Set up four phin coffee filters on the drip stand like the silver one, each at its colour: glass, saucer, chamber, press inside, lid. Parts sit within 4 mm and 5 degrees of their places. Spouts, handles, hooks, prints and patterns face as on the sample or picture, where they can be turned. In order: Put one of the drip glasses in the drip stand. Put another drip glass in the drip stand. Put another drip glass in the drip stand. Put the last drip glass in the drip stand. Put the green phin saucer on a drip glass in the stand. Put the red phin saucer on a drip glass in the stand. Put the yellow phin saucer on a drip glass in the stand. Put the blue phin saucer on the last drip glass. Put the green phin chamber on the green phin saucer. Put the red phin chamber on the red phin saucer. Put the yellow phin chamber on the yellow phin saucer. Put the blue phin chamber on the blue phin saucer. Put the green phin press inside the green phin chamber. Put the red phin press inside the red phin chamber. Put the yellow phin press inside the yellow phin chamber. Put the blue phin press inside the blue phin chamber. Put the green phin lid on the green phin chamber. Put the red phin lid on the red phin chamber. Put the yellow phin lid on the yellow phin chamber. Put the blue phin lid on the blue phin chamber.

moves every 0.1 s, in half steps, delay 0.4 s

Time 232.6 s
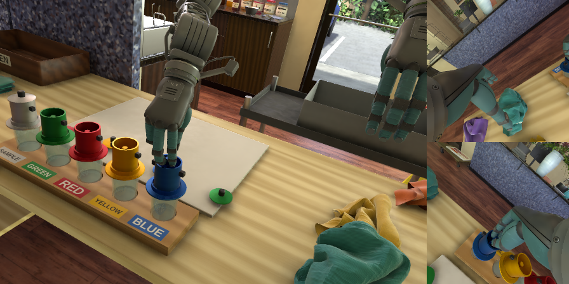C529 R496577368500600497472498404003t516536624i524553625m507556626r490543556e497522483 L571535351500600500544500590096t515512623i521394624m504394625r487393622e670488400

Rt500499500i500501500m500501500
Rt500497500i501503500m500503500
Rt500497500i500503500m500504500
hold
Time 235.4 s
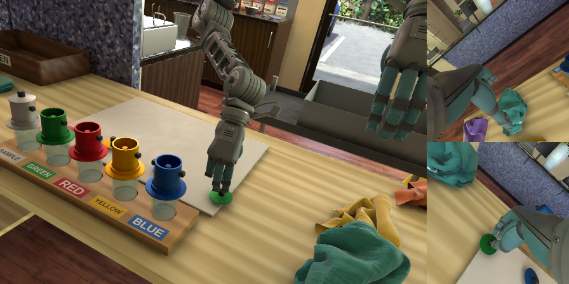C529 R526603387500600500470500405012t515534624i524560625m506561626r490540566e509534497 L571535351500600500544500590096t515512623i521394624m504394625r487393622e670488400

R504518505
R503520501t500498500
R500518500
R499512498
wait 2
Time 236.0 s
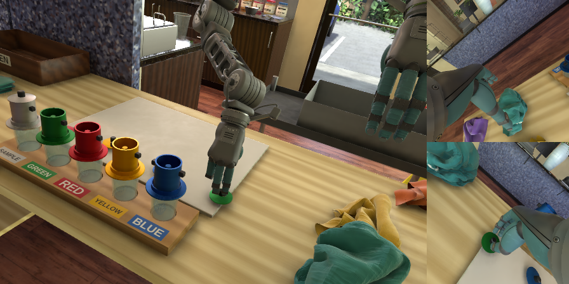C529 R526605388500600500470500405024t515527624i524566625m506567625r490540566e510535497 L571535351500600500544500590096t515512623i521394624m504394625r487393622e670488400

hold
Rt500506500i500495500m500496500
hold
Ri499495500m500496500
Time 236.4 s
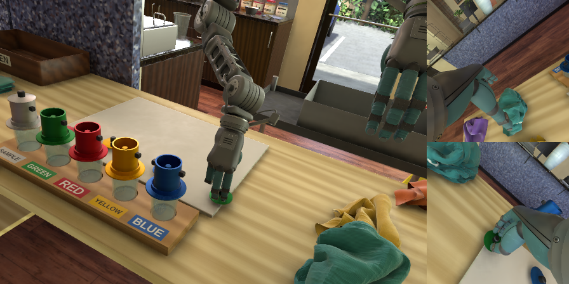C529 R526607388500600500470500405025t515527624i524566625m506567625r490540566e510535497 L571535351500600500544500590096t515512623i521394624m504394625r487393622e670488400

Rt500505500i499495500m500496500
Rt500504500i500495500m500496500
Rt500504500i500495500m500496500
Rt500499500i500499500m500496501
Rt500501499i500498499m500501500
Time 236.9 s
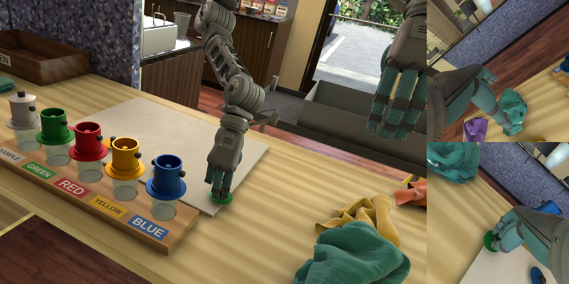C529 R526607388500600500470500405013t515533624i524560626m506562625r490540566e510535497 L571535351500600500544500590096t515512623i521394624m504394625r487393622e670488400

Rt501507498i499496499m500499499
Rt501513496i499494498m500497498r500500497
Rt501514496i499494498m500495498
Ri499493497r500500497
Rt502512496m499494497r500500497
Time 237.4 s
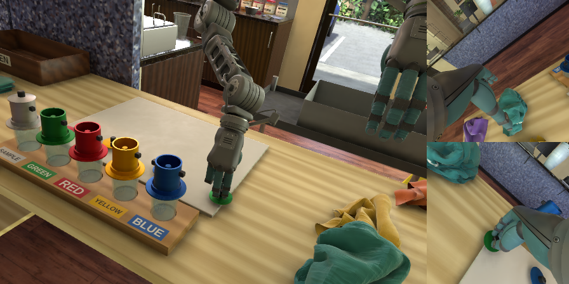C529 R526607388500600500470500405009t515534624i524557626m506559625r490540566e510535497 L571535351500600500544500590096t515512623i521394624m504394625r487393622e670488400

hold
R500488500i498494498r500500497
R500470500
R488448502500502500500m500495498r500501497
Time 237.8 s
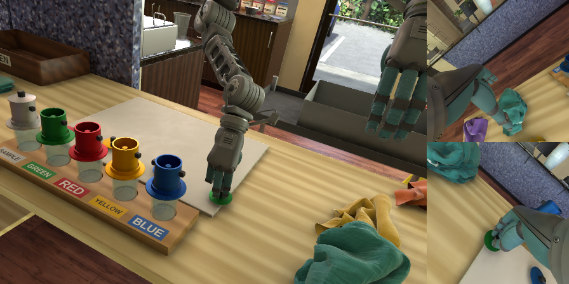C529 R526607388500600500470500405006t515536624i524556625m507559625r490540562e510535497 L571535351500600500544500590096t515512623i521394624m504394625r487393622e670488400

R470428504500504500500
R447422505500504500500
R428426507500504500500i498492497r500501498e447486517
R415434509500506500500t501512496e442482517
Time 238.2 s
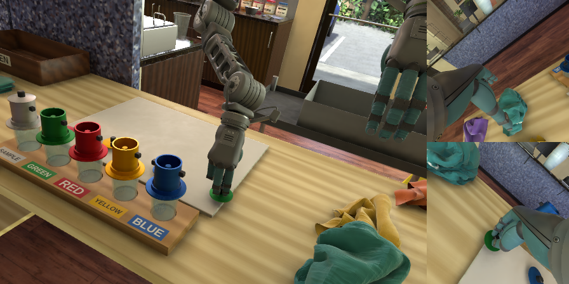C529 R526603388500600500470500405006t515537624i524557625m506559624r490541559e508535498 L571535351500600500544500590096t515512623i521394624m504394625r487393622e670488400

R409442511500506500500r500501499
R407450512500506500500m500494498
R405454512500506500500
R401456512500506500500
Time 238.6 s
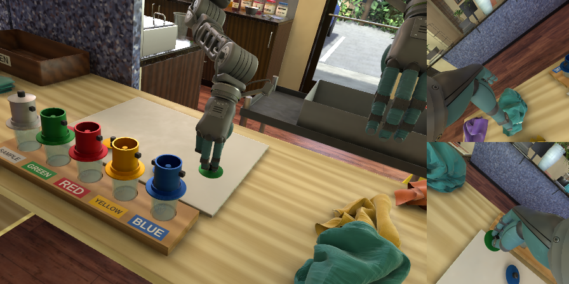C529 R513587390500600500466500406006t515537624i524557625m506559625r490542556e498532502 L571535351500600500544500590096t515512623i521394624m504394625r487393622e670488400

R398460510502506499500
R398466510502508499500
R399468512500508500500
R397472513500506500500
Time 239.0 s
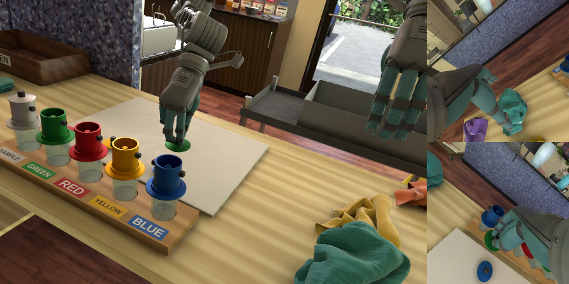C529 R493576392500600499462500407006t515537624i524557625m506559625r490543556e488528506 L571535351500600500544500590096t515512623i521394624m504394625r487393622e670488400

R395474513501506502500e463468508
R394478512501506502500e464468506
R394482512500506500500
R395490513500506500500
